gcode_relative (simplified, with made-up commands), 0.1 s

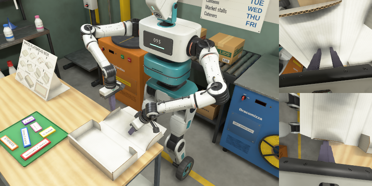R 417 -108 865, -1 -1 -100, 100 -2 -1, 0. L 452 88 839, -1 -51 -86, 100 -2 0, 34. Base. Camera 1120 746 1784, -60 -54 -59, -66 75 -2

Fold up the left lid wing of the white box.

T1 G91 G1 X0.5 Y5.3 Z-6.6
T2 G91 G1 X0.0 Y0.0 Z0.0 A0.0 B0.0 C0.0 S35.0
